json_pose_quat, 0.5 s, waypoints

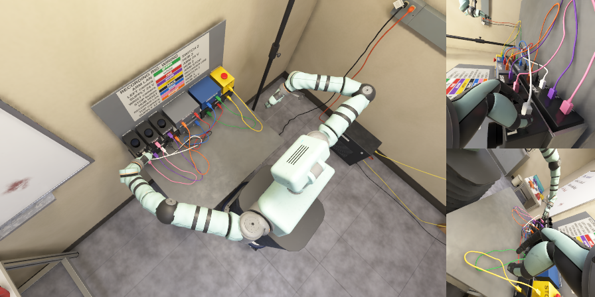R 360 -336 238, 20 -5 -98, 23 97 0, 13, tips 13 21 104, 13 57 105, 6 37 62. L 663 289 145, 57 -11 -82, 11 99 -6, 13, tips 12 -21 104, 13 -58 105, 6 -37 60. Base. Camera 161 348 1304, 19 -29 -94, -74 -67 6
{"right": {"position": [0.360, -0.336, 0.238], "rotation": [0.103, 0.114, 0.988, -0.012], "gripper": 0.013, "thumb": [0.013, 0.021, 0.104], "index": [0.013, 0.057, 0.105], "middle": [0.006, 0.037, 0.062]}, "left": {"position": [0.663, 0.289, 0.145], "rotation": [0.301, 0.043, 0.952, -0.043], "gripper": 0.013, "thumb": [0.012, -0.021, 0.104], "index": [0.013, -0.058, 0.105], "middle": [0.006, -0.037, 0.060]}, "base": [0.000, 0.000, 0.000]}

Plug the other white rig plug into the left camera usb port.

{"right": {"gripper": 0.012, "thumb": [0.013, 0.022, 0.104]}, "left": {"position": [0.606, 0.302, 0.175], "rotation": [0.291, 0.023, 0.956, -0.028], "gripper": 0.012, "thumb": [0.012, -0.022, 0.105], "index": [0.013, -0.057, 0.105], "middle": [0.006, -0.036, 0.062]}}
